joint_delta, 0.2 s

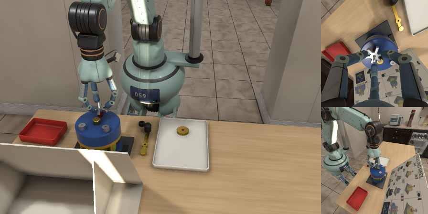R joints -1 20 77 -1 71 -35, 531 3 177, 0 -1 -100, 81 59 -1, 36, tips 0 -26 146, 22 13 147, -22 13 146. Torso joints 158. Base. Camera 1197 334 661, -80 -18 -57, -22 98 0

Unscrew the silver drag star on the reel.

R500503495501505789499t500500500i500500500m500500500
